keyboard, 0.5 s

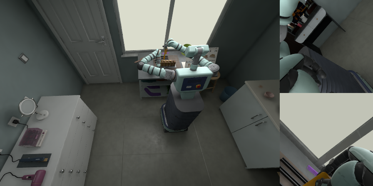R 310 956 1372, -2 99 14, -2 -14 99, 0, tips 13 33 104, 18 44 106, 4 45 105. L 189 1044 1072, 6 100 -1, -13 2 99, 18, tips 14 -18 91, 14 -61 92, 5 -37 62. Base. Camera 1996, -3 82 57, 100 4 0

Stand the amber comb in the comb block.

R> a1 f4 s1 k1 e2 j1
